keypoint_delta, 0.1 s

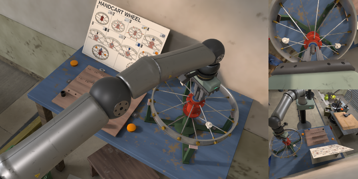R 302 727 631, 12 99 7, -52 0 86, 17. Camera 916, 6 75 66, 100 -9 0

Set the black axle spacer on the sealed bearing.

R500493500511500481489500519
